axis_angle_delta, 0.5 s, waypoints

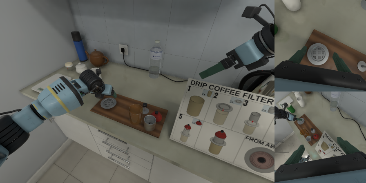R 456 -260 1238, 49 36 -80, 59 -81 -1, 110. L 639 162 962, 50 -10 -86, -20 -98 0, 88. Base. Camera 112 -2 1440, 76 -2 -65, -2 -100 0

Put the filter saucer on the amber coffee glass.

right position: 0.0 0.0 0.0
left position: 0.0 0.0 -1.9; rotation: 0.25 -0.76 0.60 0.2; gripper: 8.5
base: 0.0 0.0 0.0
